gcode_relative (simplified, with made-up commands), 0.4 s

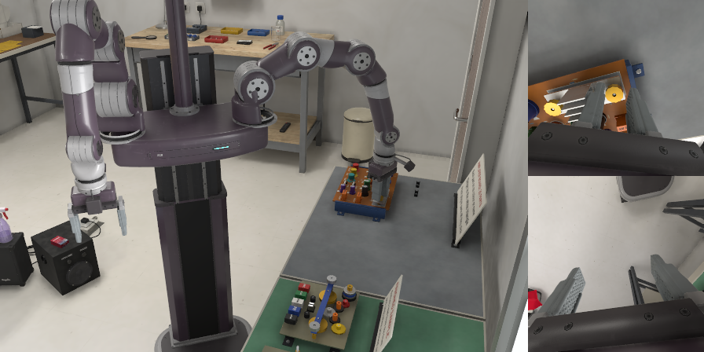R 320 -260 245, 0 0 -100, 0 100 0, 94. L 88 605 75, 0 0 -100, 49 -87 0, 32. Base. Camera 1402 -136 938, -85 22 -47, 26 97 -1

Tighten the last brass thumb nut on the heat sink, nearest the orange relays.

T2 G91 G1 X-1.8 Y0.5 Z-1.6 A0.2 B0.2 C37.1 S32.2
